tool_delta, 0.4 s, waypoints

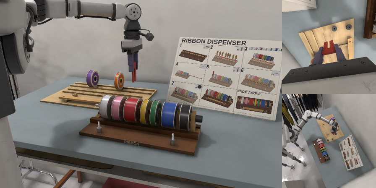R -36 232 990, 1 100 0, -35 0 -94, 36. Base. Camera 383, -1 33 94, 100 2 0

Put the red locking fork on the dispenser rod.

R488578462500500500494 B500500500
